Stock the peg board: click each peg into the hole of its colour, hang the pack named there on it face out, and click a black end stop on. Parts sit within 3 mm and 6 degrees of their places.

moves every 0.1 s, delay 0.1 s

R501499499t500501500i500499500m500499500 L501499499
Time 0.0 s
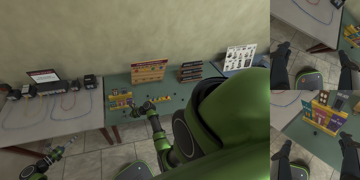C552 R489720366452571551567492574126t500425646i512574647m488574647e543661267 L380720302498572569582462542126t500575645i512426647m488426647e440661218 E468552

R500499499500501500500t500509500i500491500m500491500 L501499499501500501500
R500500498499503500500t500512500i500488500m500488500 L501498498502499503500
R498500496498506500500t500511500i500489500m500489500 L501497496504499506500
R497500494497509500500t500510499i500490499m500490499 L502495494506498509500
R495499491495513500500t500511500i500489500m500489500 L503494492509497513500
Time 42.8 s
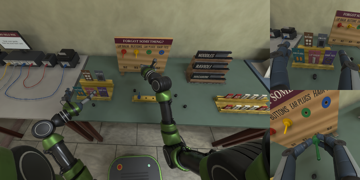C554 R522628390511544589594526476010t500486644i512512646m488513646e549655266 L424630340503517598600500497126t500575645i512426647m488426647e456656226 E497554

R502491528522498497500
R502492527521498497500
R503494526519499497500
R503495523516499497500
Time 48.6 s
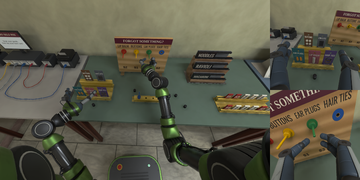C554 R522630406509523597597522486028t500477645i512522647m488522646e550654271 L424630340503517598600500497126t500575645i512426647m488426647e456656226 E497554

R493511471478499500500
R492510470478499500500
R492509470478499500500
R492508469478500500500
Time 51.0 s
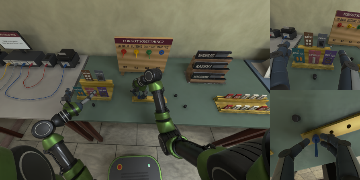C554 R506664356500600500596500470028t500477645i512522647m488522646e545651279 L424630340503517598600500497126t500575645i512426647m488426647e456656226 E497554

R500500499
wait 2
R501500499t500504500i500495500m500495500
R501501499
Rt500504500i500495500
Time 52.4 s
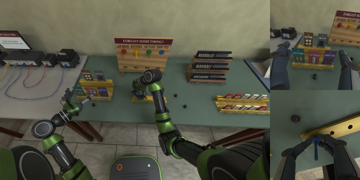C554 R506665356500600500595500470012t500484645i512513646m488514646e545651279 L424630340503517598600500497126t500575645i512426647m488426647e456656226 E497554

R501481500503500500500i500483492
R503475502507500500500t500519491i500482492
R506471504510500500500t500520491m500482493
R510469507515500499500
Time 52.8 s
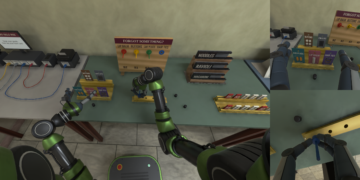C554 R506660356500600503595501470011t500486644i512513646m488514646e544651280 L424630340503517598600500497126t500575645i512426647m488426647e456656226 E497554

R513469509518501499500t500521490i500481491m500481492
R516471512521501498500m500481491
R519473514521501498500t500522489i500480491m500480491
R521476516521501498500
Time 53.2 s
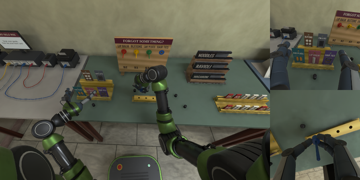C554 R510649360501597523595506470011t500486644i512513646m488514646e545651279 L424630340503517598600500497126t500575645i512426647m488426647e456656226 E497554

R522477517521501498500t500523488i500479490
R522479518522500498500m500479490
R522481519522500498500t500524488
R523482520522501498500t500524487i500478489m500478489
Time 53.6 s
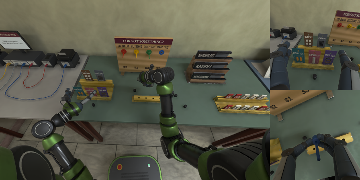C554 R517641367503589546595511472010t500486644i512513646m488514646e547653275 L424630340503517598600500497126t500575645i512426647m488426647e456656226 E497554

R523483520522501499500t500525487i500477489
R523484521522501499500i500477488m500477489
R523485522522501499500t500526486i500476488
R523486523522501498500
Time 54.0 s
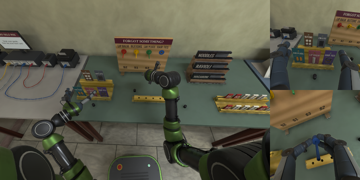C554 R525635375505574568595517475010t500486644i512513646m488513646e550655270 L424630340503517598600500497126t500575645i512426647m488426647e456656226 E497554

R523487524522501498500
R522488524522501498500
R522489525522501498500
R521490526522500498500
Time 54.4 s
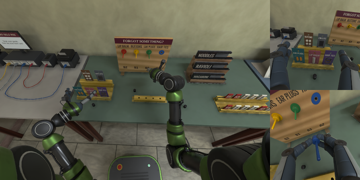C554 R533630384507554584595521479010t500486644i512513646m488513646e553656265 L424630340503517598600500497126t500575645i512426647m488426647e456656226 E497554

R520490527522500499500
R519491528522500499500
R517492529521501499500
R515493529521501498500
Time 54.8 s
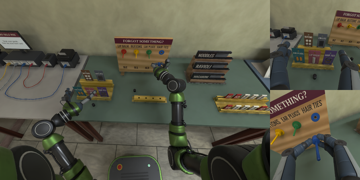C554 R540626394508530595596524484010t500486644i512513646m488513646e554656263 L424630340503517598600500497126t500575645i512426647m488426647e456656226 E497554

R513494528519501498500
R510496524516501499500
R507497519512501499500
R504498512m500476488
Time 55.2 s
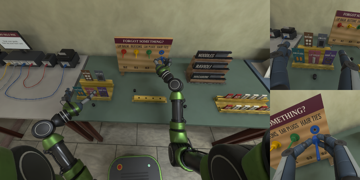C554 R544624403509510599596526489010t500486644i512513646m488513646e555655266 L424630340503517598600500497126t500575645i512426647m488426647e456656226 E497554

R502498507504500499500
R500498502502500500500
R500499500
hold
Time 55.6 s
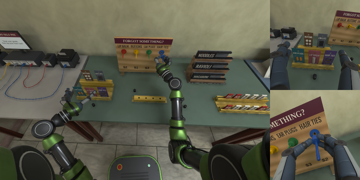C554 R546623407510502600596526490010t500486644i512513646m488513646e555655269 L424630340503517598600500497126t500575645i512426647m488426647e456656226 E497554

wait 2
R500499500
R500499502
R500499505
R500499507
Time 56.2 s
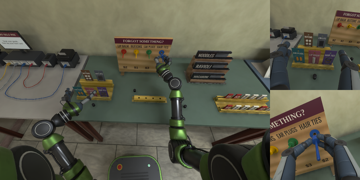C554 R546623408510501600596526490010t500486644i512513646m488513646e555655269 L424630340503517598600500497126t500575645i512426647m488426647e456656226 E497554

R500499509499500500500
R500499510
R500499510
R500499509
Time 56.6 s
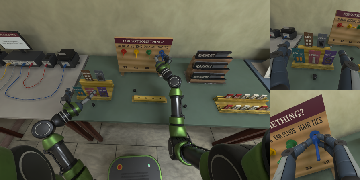C554 R546623411510502600596526490010t500486644i512513646m488513646e555654272 L424630340503517598600500497126t500575645i512426647m488426647e456656226 E497554

R500499508
R500498506
R500499504
R501499503t500525487i500475487
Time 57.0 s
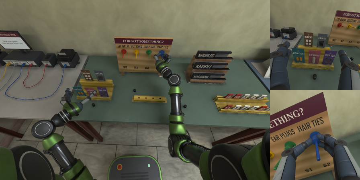C554 R546623414510502600596526490010t500486643i512513646m488513646e555653275 L424630340503517598600500497126t500575645i512426647m488426647e456656226 E497554

R501500503
hold
hold
hold
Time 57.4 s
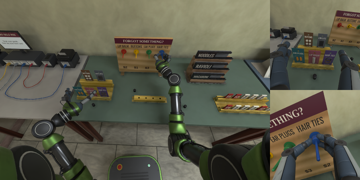C554 R546623415510502600596526490010t500486644i512513646m488513646e555653276 L424630340503517598600500497126t500575645i512426647m488426647e456656226 E497554

R500499504
R500499507
R501499510
R501499511
R501499512
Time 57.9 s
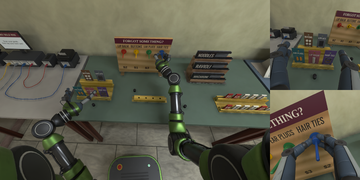C554 R546623417510502600596526490010t500486643i512513646m488513645e555652277 L424630340503517598600500497126t500575645i512426647m488426647e456656226 E497554

R501499512
Rt500527485i500477489m500478489
hold
hold
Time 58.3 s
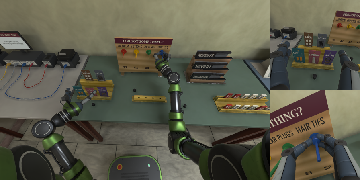C554 R542621418509502600596526491010t500487643i512513646m488514645e553650279 L421628339502517599600500497126t500575645i512426647m488426647e454655226 E497554

hold
R501499506 Lt500491500i500509500m500509500
R501499502 Lt500488500i500512500m500512500
R501499500 Lt500489500i500511500m500511500
R501499498t500520490i500482492m500482493 Lt500489500i500511500m500511500
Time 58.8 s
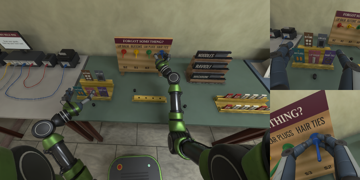C554 R546623418510502599596526490010t500487643i512513646m488514645e555652279 L424630340503517598600500497112t500566646i512436647m488436647e456656227 E497554

R500499497t500507497i500493498m500494498 Lt500489500i500511500m500511500
R500499497t500499500i500501500m500501500 Lt500489500i500511500m500511500
Rt500498500i500502500m500502500 Lt500489500i500511500m500511500
Rt500498500i500503500m500503500 Lt500489500i500511500m500511500
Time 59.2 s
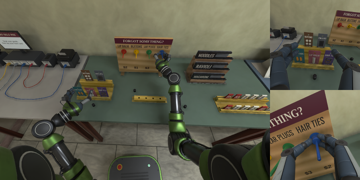C554 R546623416510502599596526490013t500485643i512515646m488516646e555652277 L424631340503517598600500497087t500553646i512449647m488449647e456656226 E497554

Rt500497500i500503500m500503500 Lt500495500i500504500m500504500
Lt500492500i500506500m500506500
R501499496t500499500 Lt500498500i500503500m500503500
R501498493t500499501i500503500m500502500 Lt500497500
